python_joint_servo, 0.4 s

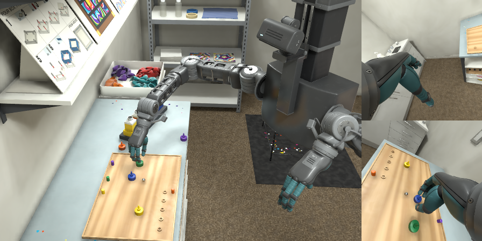R joints 74 75 -83 101 85 -45 -1, 562 -370 107, 1 0 -100, 89 45 1, 28, tips 15 25 125, 24 68 126, 7 69 125, -10 40 66. L joints 81 78 -46 123 82 -93 41, 451 339 378, 1 0 -100, -100 0 -1, 96, tips 15 12 123, 21 -106 124, 4 -106 125, -13 -107 122. Torso joints 506. Base. Camera 1149 761 1103, -49 -69 -54, -81 58 0
right.servo_j([1.287, 1.316, -1.448, 1.766, 1.476, -0.785, -0.018])
right.gripper.move(0.028)
right.move_thumb(0.015, 0.025, 0.125)
right.move_index(0.024, 0.068, 0.126)
right.move_middle(0.007, 0.069, 0.125)
right.move_ring(-0.010, 0.040, 0.066)
left.servo_j([1.415, 1.368, -0.799, 2.149, 1.433, -1.630, 0.718])
left.gripper.move(0.096)
left.move_thumb(0.015, 0.012, 0.123)
left.move_index(0.021, -0.106, 0.124)
left.move_middle(0.004, -0.106, 0.125)
left.move_ring(-0.013, -0.107, 0.122)
torso.move(0.506)
base.move(0.000, 0.000, 0.000)

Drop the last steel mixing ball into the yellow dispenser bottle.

right.servo_j([1.242, 1.171, -1.457, 1.680, 1.438, -0.750, -0.029])
right.move_ring(-0.010, 0.041, 0.065)
left.servo_j([1.414, 1.369, -0.799, 2.149, 1.433, -1.628, 0.718])
